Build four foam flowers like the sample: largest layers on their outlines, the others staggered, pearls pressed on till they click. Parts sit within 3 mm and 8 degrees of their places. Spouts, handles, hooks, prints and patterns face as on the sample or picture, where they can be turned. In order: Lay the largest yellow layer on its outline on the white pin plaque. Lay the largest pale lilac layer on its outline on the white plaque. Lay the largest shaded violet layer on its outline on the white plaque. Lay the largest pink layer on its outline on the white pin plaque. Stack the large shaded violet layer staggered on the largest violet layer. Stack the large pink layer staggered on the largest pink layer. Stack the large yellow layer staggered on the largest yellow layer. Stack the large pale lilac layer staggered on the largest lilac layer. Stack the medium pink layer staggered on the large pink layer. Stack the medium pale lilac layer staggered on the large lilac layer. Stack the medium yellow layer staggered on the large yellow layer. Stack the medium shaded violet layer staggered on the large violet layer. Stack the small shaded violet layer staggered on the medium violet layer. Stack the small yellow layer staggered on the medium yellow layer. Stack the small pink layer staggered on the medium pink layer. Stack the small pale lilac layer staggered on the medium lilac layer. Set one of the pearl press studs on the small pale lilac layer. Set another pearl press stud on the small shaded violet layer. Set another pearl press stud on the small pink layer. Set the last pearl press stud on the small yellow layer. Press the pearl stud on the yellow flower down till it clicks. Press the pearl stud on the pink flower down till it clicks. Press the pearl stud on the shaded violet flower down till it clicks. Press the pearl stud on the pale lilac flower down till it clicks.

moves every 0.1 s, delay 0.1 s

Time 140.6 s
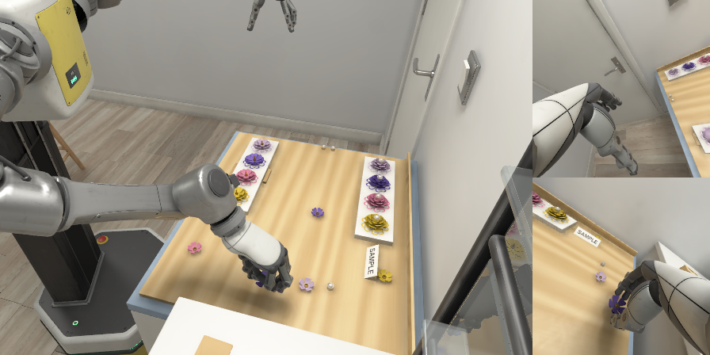C540 R498659366501600500592499461035t514523634i526574636m507574635r489544569e407572328 L502594537500600500400500491104t509510633i525388635m506387635r489387631e428568606

R496497551500490500500e519509507
R496498554500489500500e523513509
R495499556500489500500
R495499558500489500500
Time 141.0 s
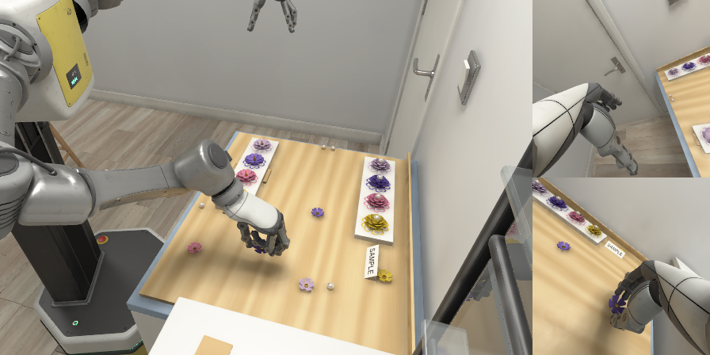C540 R497659384501600499596499473035t514523634i526574636m507574635r489544569e412575331 L502594536500600500400500491104t509510633i525388635m506387635r489387631e428569606

R495499558500488500500
R495499558501488500500e528518518
R495499558501488500500e530517521
R495499558500488500500e532516524
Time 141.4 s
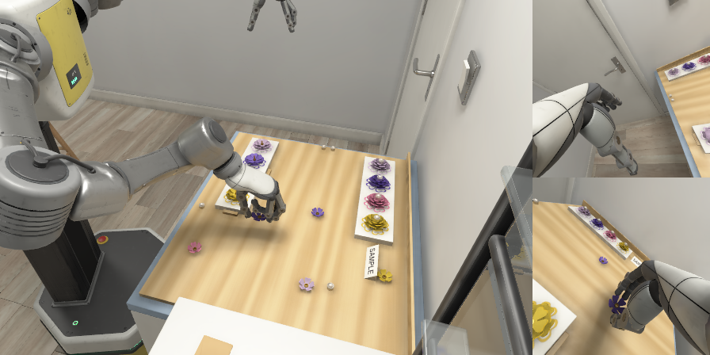C540 R495658408501600500599499489035t514523634i526574636m507574635r489544569e422583336 L502594537500600500400500491104t509510633i525388635m506387635r489387631e428568606

R495500558500489500500
R495498558500489500500
R495499557500488500500
R495499557501488500500e530514533
